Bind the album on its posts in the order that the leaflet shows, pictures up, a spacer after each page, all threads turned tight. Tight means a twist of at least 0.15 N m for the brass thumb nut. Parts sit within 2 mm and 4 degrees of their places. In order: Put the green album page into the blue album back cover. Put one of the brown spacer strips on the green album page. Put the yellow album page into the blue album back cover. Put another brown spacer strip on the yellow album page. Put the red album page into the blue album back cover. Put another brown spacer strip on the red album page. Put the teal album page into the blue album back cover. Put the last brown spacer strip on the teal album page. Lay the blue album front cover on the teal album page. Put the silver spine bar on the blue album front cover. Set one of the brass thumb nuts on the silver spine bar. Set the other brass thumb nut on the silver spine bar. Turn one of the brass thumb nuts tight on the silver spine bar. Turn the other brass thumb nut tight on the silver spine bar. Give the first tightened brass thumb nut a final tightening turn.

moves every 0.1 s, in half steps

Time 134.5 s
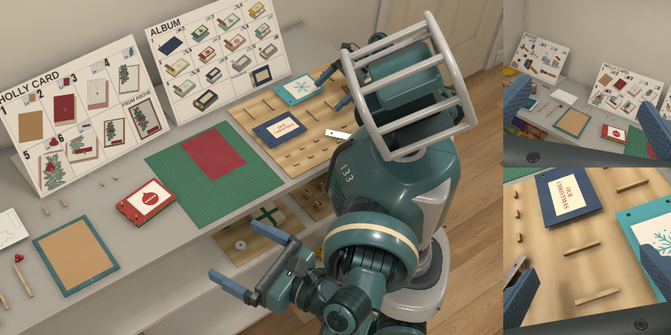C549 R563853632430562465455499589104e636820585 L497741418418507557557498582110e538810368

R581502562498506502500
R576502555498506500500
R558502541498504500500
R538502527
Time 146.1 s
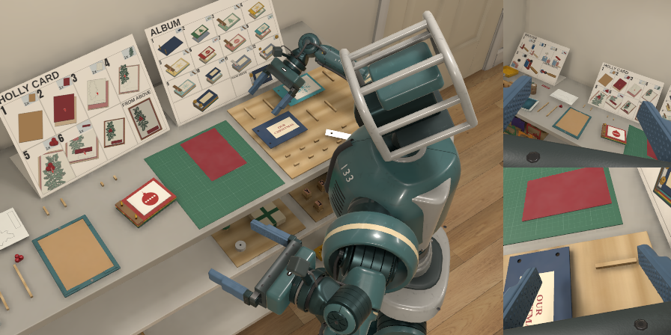C549 R515851623437560451438500579100e606825602 L497741418418507557557498582110e538810368

R575500577500504500500
R573500577
R570502576500502498500
R564502570500504498500
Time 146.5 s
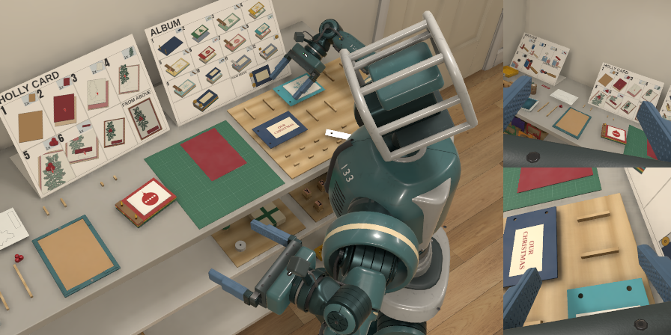C549 R530851639436560452440500580100e609820605 L497741418418507557557498582110e538810368

R549502552
R533502534
R516500516
hold
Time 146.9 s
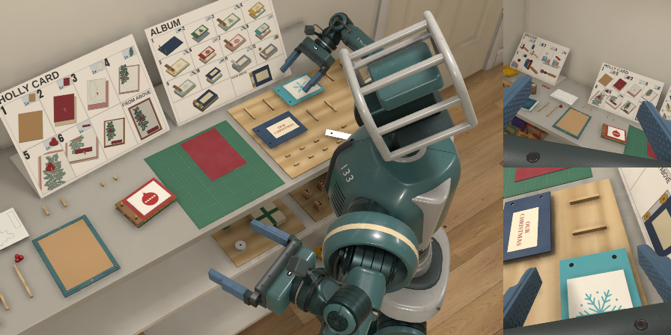C549 R536851645435560452441501581100e610816607 L497741418418507557557498582110e538810368

hold
hold
R494512497
R489524493e491516491
R485534492500502500500
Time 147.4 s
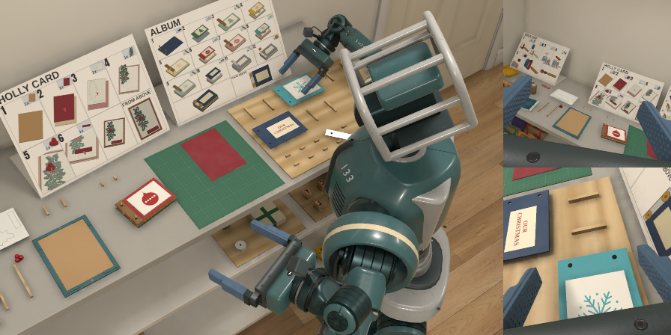C549 R535853645436560452441501581100e609818606 L497741418418507557557498582110e538810368

R483538490
R487532492
R494526497
R498522498
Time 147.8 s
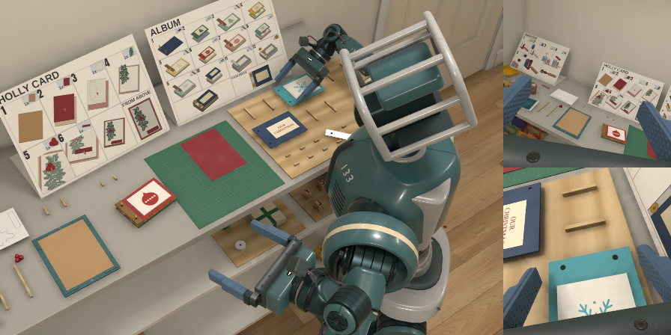C549 R532860643435560453442501581100e606820605 L497741418418507557557498582110e538809368

R498518498
hold
R500502500
hold
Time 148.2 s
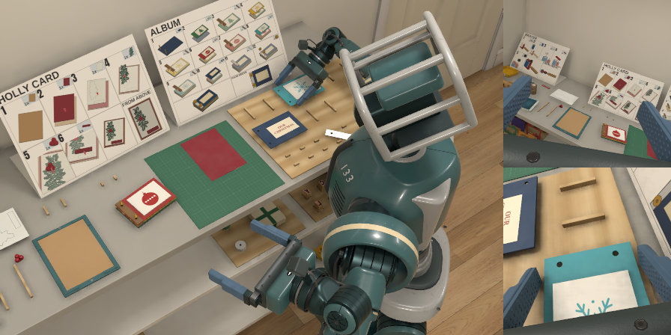C549 R532862643435560453441501581100e606821605 L497741418418507557557498582110e538810368

R500500500500500500484
hold
hold
hold
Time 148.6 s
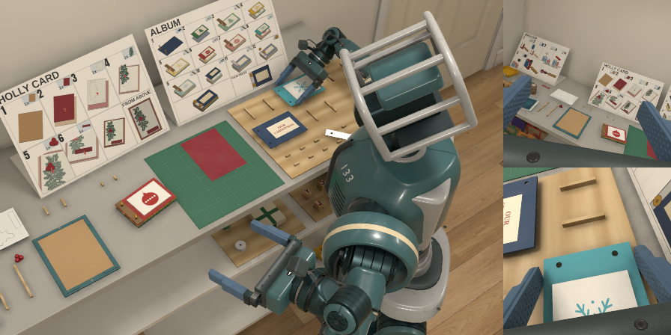C549 R532862643435560453441501581094e606821605 L497741418418507557557498582110e538810368

R500492500
R498474498
R486464486
R465466460500498500500
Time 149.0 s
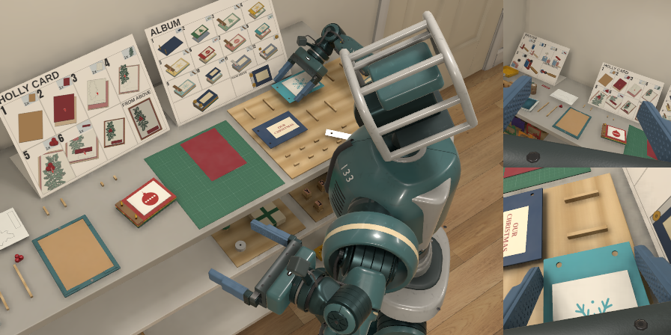C549 R530857641435560453441501581094e607820605 L497741418418507557557498582110e538810368

R446476441
R434488428500496500500
R430496424500496502500e484526482
R427498423498496502500e478526483
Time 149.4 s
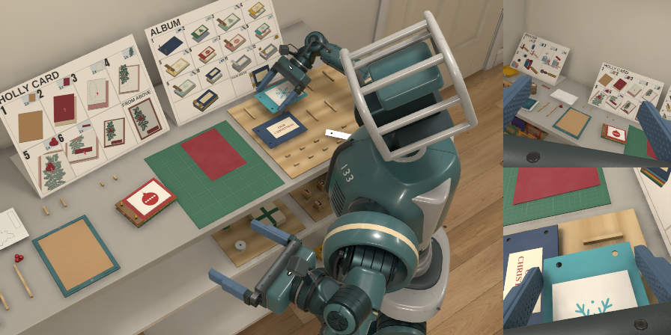C549 R516855625436560451439500580094e606824602 L497741418418507557557498582110e538809368

R427498423498496500500e474522487
R430500424500496500500
R430500424500496500500
R430498424500496500500
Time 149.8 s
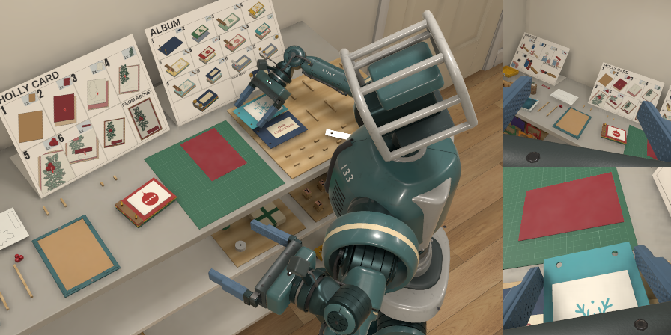C549 R502855611438560449437501578094e600828600 L497741418418507557557498582110e538810368

R430498424500496502500
R430498424500496502500e454522486
R430498424e447522483
R430498424500496500500e443518481
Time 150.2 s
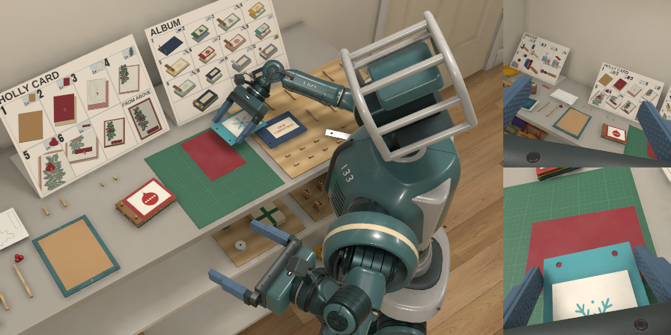C549 R485854592439560448435500576094e590832597 L497741418418507557557498582110e538810368

R430498424
R430500424500496500500
R430500424
R430498424500496500500
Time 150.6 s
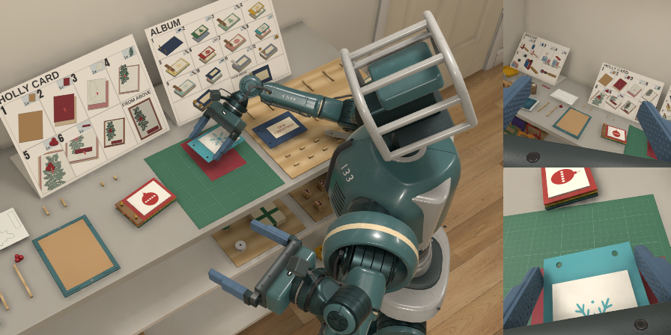C549 R469854575441560446433500574094e576835593 L497741418418507557557498582110e538810368

R430498424
R430498424500496500500e430506461
R430500424
R430498424500496500500
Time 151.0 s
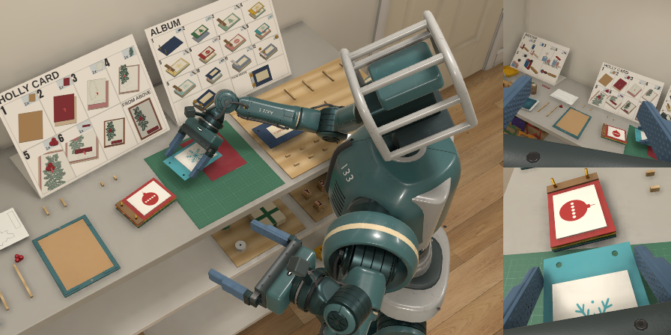C549 R454854559443560444430501572094e561836585 L497741418418507557557498582110e538810368

R430498424
R430498424500498502500
R432500426500496502500
R434500430
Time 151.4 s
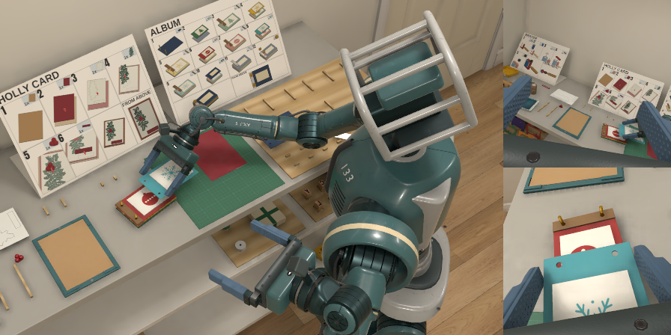C549 R439853542444560442428500569094e546833576 L497741418418507557557498582110e538810368

R446498443500498500500e446480455
R463498461
R479500479
R491500491
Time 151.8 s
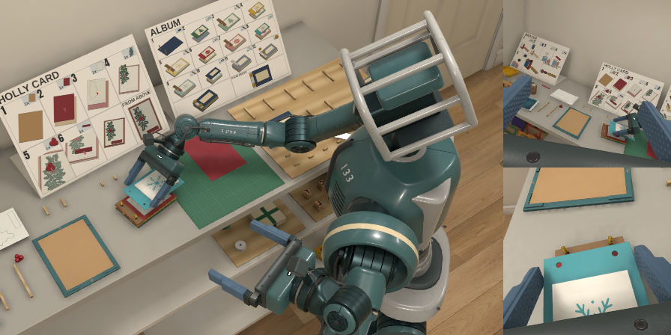C549 R432853535445560442428500569094e537829569 L497741418418507557557498582110e538810368

hold
hold
hold
R491504491
R482506482
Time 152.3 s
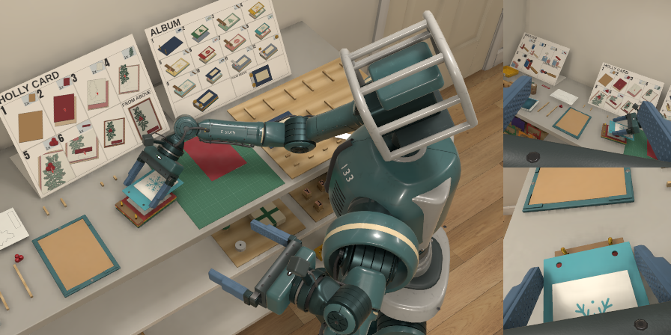C549 R431853534445560442428500569094e536828568 L497741418418507557557499582110e538810368

R477508477
R477510479
R486512486
R495512495
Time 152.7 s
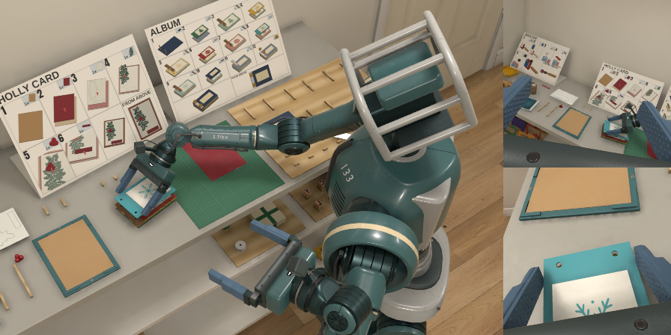C549 R427855529445560442428500569094e532826564 L497741418418507557557498582110e538810368

R500514500
R500512500
hold
R500502500
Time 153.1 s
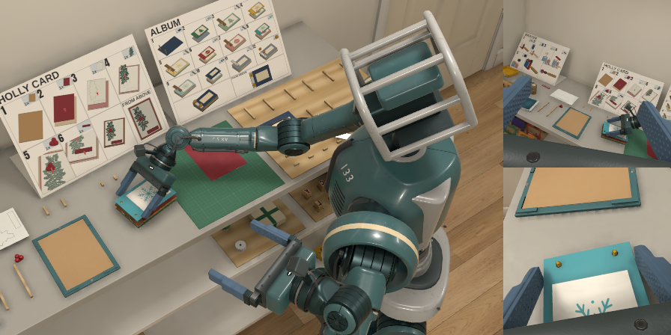C549 R426858529445560442428500569094e532826564 L497741418418507557557498582110e538810368

hold
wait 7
R500502500
R500508500
R500512498
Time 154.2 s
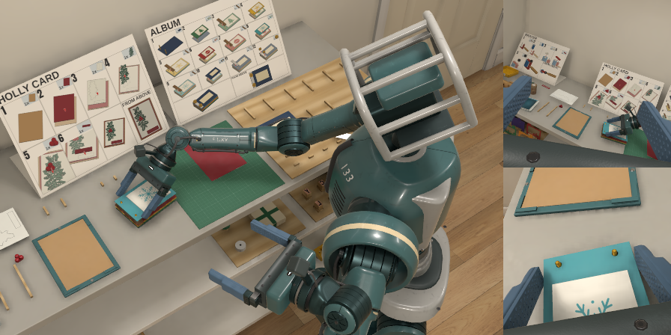C549 R426858529445560442428500569094e532826564 L497741418418507557557498582110e538810368

R500514500
R500512500
hold
R500502500500502500510
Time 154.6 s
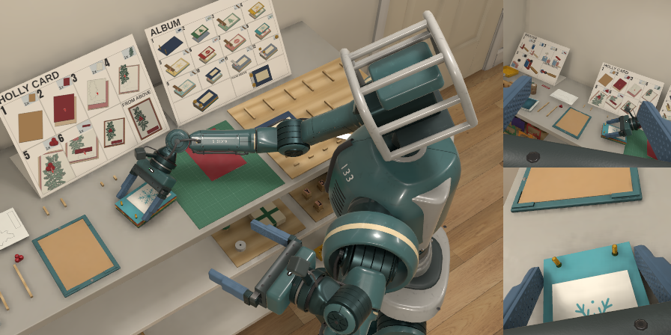C549 R426860529445560442428500569094e532826563 L497741418418507557557498582110e538810368

R500502500
hold
hold
R500498500
R500486500
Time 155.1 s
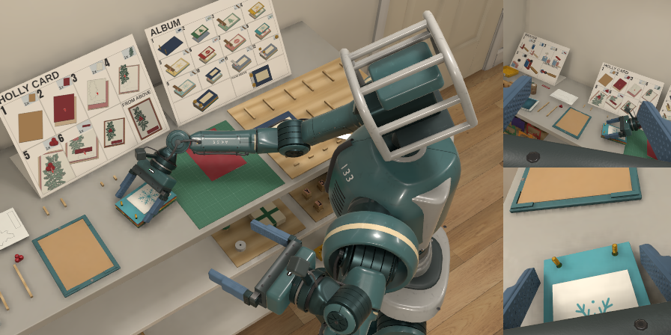C549 R426861529444560442428500570104e532826563 L497741418418507557557498582110e538810368

R500472500
R498452500
R498442500
R500448500
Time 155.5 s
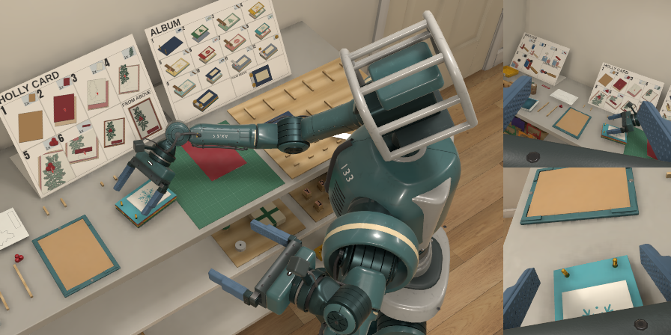C549 R426852529444560442428500570104e532825565 L497741418418507557557498582110e538810368

R500466500e496496501
R500482500
R500494498
hold
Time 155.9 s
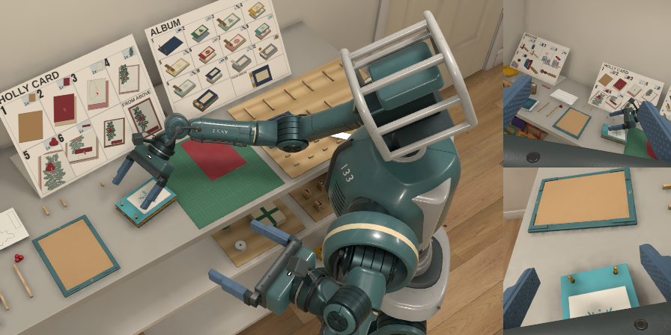C549 R426847529444560443428500570104e531825565 L497741418418507557557498582110e538810368

hold
hold
B501503495
B504508488
B507515479
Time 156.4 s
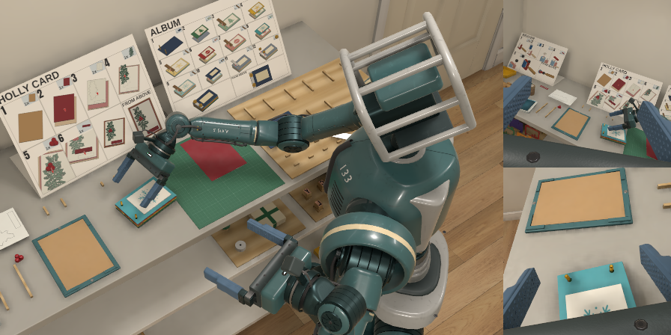C549 R426847531443560443429500571104e532825565 L495741418419507558558499581110e535810367

B510521471
B512525464
B514529459
B516532454
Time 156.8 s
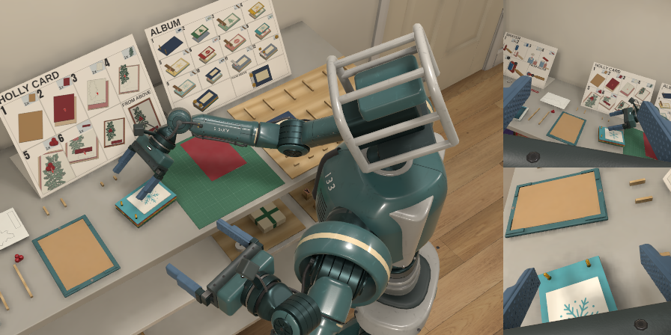C549 R424847539437560450438500579104e533825561 L478741420427507567568499574110e516810364

B517534451
B517534450
B517534451
B517533452
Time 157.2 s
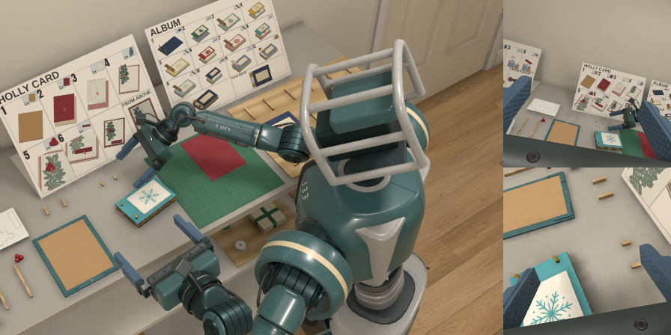C549 R422847551430560460451500587104e533825556 L458741424437507578578498563110e488810364

B516531455
B514527460
B511523466
B509518474
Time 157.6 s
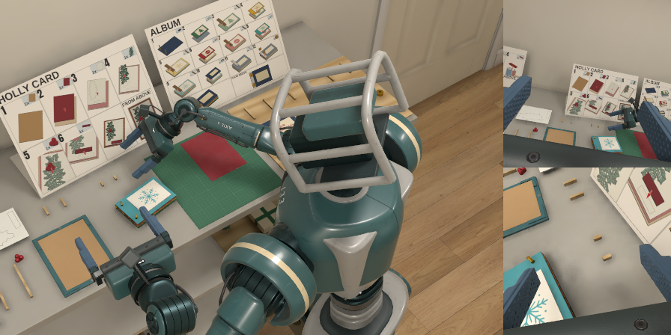C549 R422847560426560469461500592104e533825552 L444741430447507584585498553110e464810367

B506513482
B503507490
hold
hold
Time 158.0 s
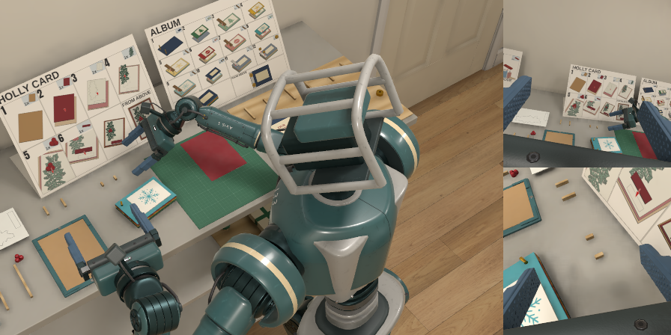C549 R422847561426560471464500593104e533825551 L440741431449507586586498551110e457810368

hold
hold
hold
R517500504500504500500
R536502509500508500500
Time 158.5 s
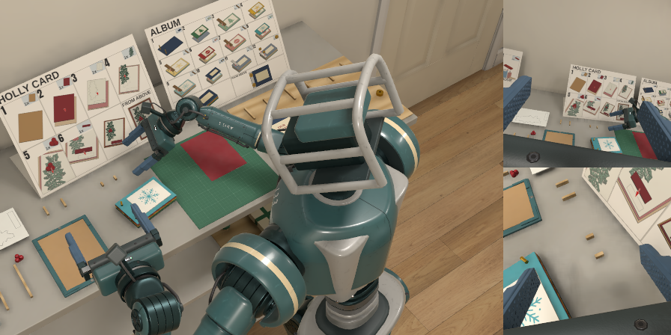C549 R424847562425560471465500594104e534826551 L440741431449507586586498551110e458810368

R561504518500512500500
R582502524500518500500
R594502526500520502500
R598502525500520502500e596540495
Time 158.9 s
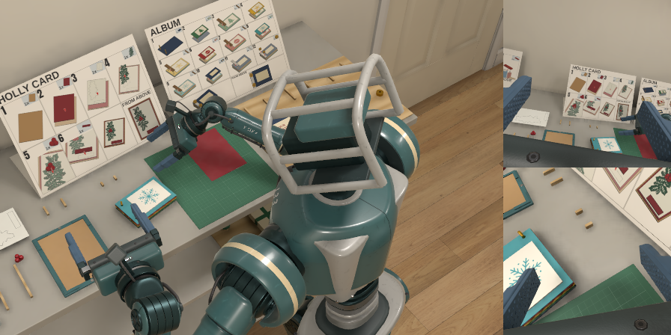C549 R440847567422560481477500597104e552834553 L441741431449507586586498551110e458810368

R598504527500522500500e594534492
R598504527500522500500e594526492
R601504529498520500500e595518490
R601504529498520500500e595512486
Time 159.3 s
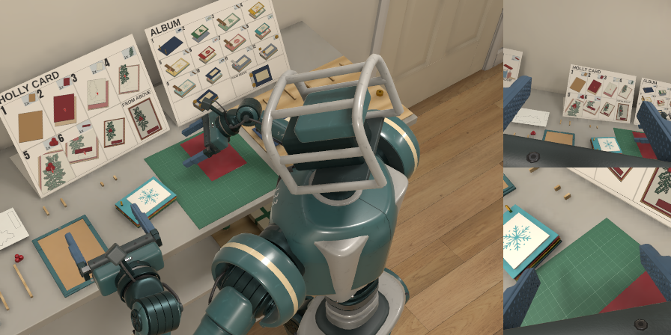C549 R462848573420559494493500600104e572840551 L440741431449507586586498551110e458810368

R599504529500522500500e594508482
R599504529500522500500e594504478
R601504531500522500500e591498472
R601506531500522500500
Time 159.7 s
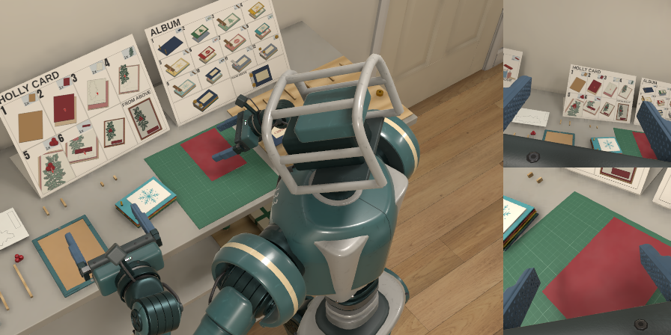C549 R483849579420559508509500600104e592841546 L440741431449507586586498551110e458810368

R601506529500522502500
R601504529500522502500
R601504531500522500500
R603504531500522500500
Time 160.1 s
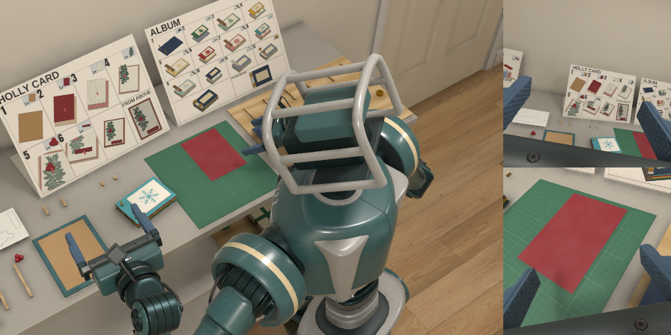C549 R505850586422559521525500597104e611838538 L441741431449507586586498551110e458810368

R603506531500522500500
R601504531500522500500e555484440
R603504531500522500500
R603506531500524500500
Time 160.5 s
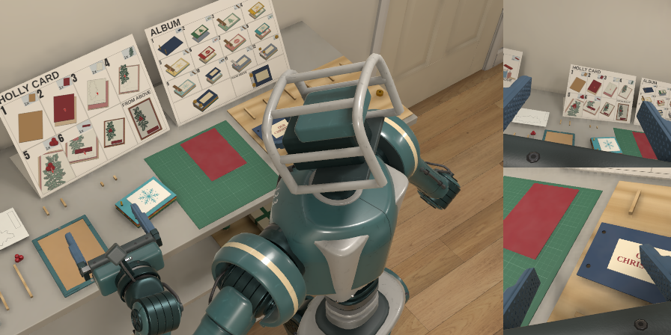C549 R525850591425558532539500592104e624833526 L441741431449507586586498551110e458810368

R603506531502524500500
R603504531502522500500
R605504531500522500500
R605506531500524500500
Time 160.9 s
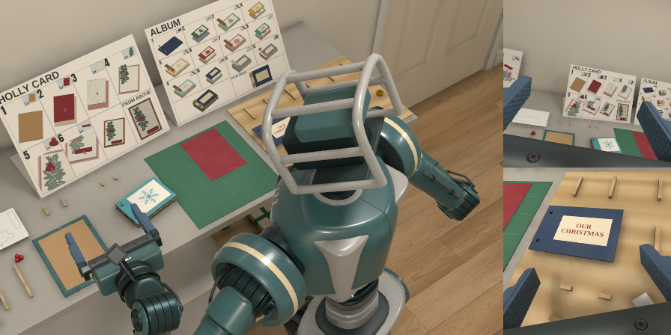C549 R550851598432558545555500583104e632828514 L440741431449507586586498551110e458810368

R605506531500524500500
R603504529500522502500
R605504529500522502500
R603504529502522500500
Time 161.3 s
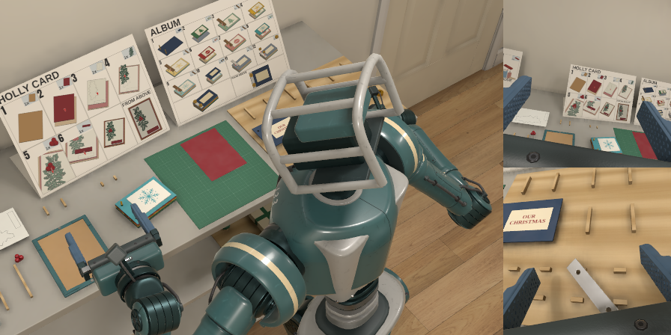C549 R572852605440557556568500573104e635825505 L440741431449507586586498551110e458810368

R600504527500522500500
R590504525500520500500
R569504519500516500500
R544502512500510500500
